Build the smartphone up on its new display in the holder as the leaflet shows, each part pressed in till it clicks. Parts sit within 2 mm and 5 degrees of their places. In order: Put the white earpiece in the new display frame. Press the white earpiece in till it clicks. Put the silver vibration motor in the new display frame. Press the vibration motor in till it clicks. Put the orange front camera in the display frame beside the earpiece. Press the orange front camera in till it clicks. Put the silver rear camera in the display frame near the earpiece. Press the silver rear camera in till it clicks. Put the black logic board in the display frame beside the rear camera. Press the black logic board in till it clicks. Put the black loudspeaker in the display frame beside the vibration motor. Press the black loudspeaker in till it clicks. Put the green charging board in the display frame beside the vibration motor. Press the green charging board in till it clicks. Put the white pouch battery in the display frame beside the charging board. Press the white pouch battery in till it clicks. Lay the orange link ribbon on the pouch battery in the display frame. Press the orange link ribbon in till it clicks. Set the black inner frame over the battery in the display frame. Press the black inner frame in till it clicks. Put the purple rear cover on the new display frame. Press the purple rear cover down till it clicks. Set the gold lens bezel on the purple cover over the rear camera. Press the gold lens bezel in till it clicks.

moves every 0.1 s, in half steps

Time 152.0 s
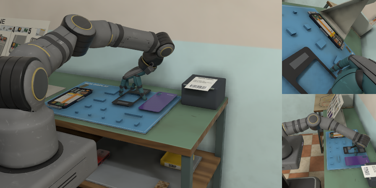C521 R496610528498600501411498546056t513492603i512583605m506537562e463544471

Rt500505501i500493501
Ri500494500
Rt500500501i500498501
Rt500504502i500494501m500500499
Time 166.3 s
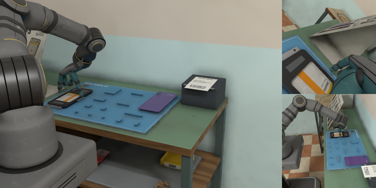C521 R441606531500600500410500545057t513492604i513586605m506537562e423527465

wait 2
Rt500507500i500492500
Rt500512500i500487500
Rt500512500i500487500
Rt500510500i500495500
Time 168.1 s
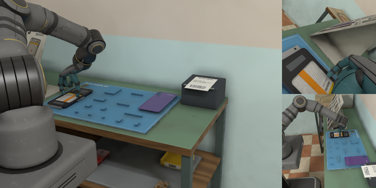C521 R441607531500600501410499545031t513509604i513569605m505537562e424528466

Ri500501501
hold
Rt500499500
hold
Ri499501500
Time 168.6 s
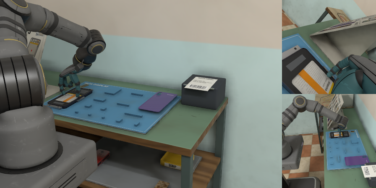C521 R441607531499600501410499545031t513509604i513569606m505537562e424528466

R503520499498500499500
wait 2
R503502499t500499501
R505484498t500496501i500504500
R519470498t500489500i500511499
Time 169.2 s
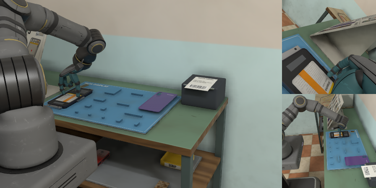C521 R442606531500600500410500544035t512507605i512572606m505537562e424528466

R539462492t500485499i500515499e512488499
R576466485t500485499i500515499e530494507
R607476479i501508499e550502517
R634484474e571510522
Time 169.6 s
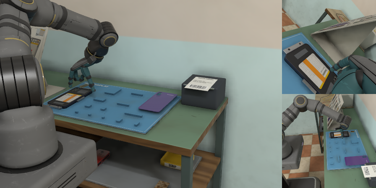C521 R455601528500600500411500545059t512491604i513587604m505537562e428526466

R645490473e585516522
R650496471e594524520
R650500471501502503500e601532516
R651504469
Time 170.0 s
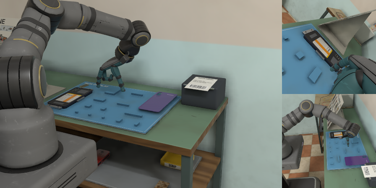C521 R481600524499600500411499545059t512490603i513587604m505537562e444530470

R650506469
R646510471
R637512472
R620514475
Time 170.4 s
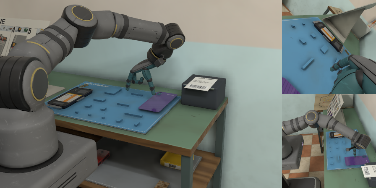C521 R505602519498600500411498545059t512490603i513587604m505537562e465538469

R600514481
R570514487
R544512492
R522508495
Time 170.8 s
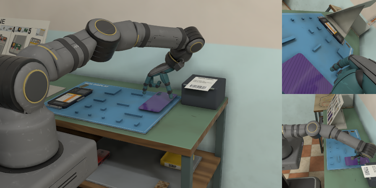C521 R517604516498600500411498545059t512490603i513587604m505537562e479546463

hold
hold
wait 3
R498500499
hold
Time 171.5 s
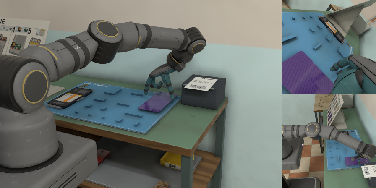C521 R518605516498600500411498545059t512490603i513587604m505537562e480547463

hold
hold
R500498500
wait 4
R499510497
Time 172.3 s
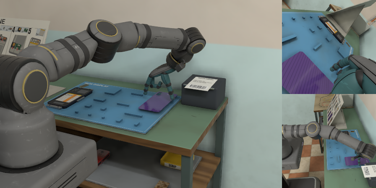C521 R518605516498600500411499545059t512490603i513587604m505537562e480547463

R499520497502500501500
R499526497
R499524497
R501518498
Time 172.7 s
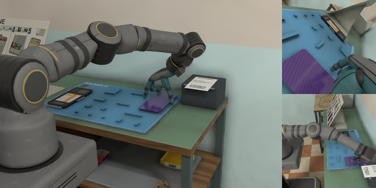C521 R518608516498600501411498545059t512490603i513587604m505537562e480548463

R500512500
hold
hold
hold
Rt500509501i499491501
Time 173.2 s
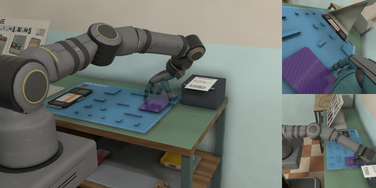C521 R518610516498600501411498545059t513490603i513587604m505537562e480549463

hold
Ri500492501
Rt500507500i500494500
Rt500506501i500495501
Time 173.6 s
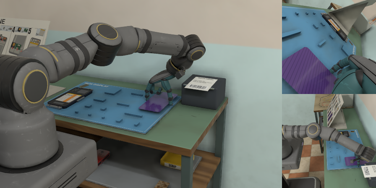C521 R518610516498600501411498545050t513496604i512579605m505537562e480549463

Rt500509502i500491501m500500497
hold
Rt501511502i501491501
Rm500500497
hold
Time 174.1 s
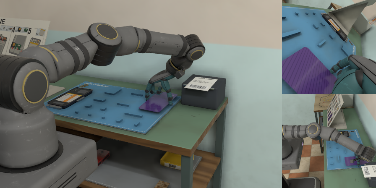C521 R518610516498600501411498545050t513496604i513578605m505537558e480549463

hold
R500498500t500511501m500500497
R500494500
R500488500
R498482499m500501498
